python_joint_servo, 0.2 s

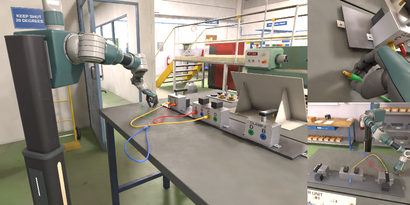R joints 76 12 -108 42 -119 79 -62, 696 -176 14, 2 2 -100, 26 -97 -2, 8, tips 15 35 124, 24 58 125, 6 58 124, -10 40 61, -21 40 55. Torso joints 805. Base. Camera -623 -678 415, 91 33 -26, 34 -94 -2
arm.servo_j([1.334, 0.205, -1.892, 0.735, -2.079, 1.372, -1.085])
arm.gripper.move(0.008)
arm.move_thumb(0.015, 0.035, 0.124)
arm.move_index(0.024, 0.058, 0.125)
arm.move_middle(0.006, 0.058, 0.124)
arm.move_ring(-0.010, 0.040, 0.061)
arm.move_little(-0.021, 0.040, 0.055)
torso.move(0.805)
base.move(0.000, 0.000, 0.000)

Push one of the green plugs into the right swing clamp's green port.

arm.servo_j([1.396, 0.246, -1.875, 0.835, -2.075, 1.404, -1.038])
arm.gripper.move(0.000)
arm.move_thumb(0.018, 0.060, 0.113)
arm.move_index(0.022, 0.045, 0.120)
arm.move_middle(0.005, 0.047, 0.119)
arm.move_ring(-0.010, 0.041, 0.058)
arm.move_little(-0.021, 0.040, 0.054)
base.move(0.000, 0.000, 0.001)
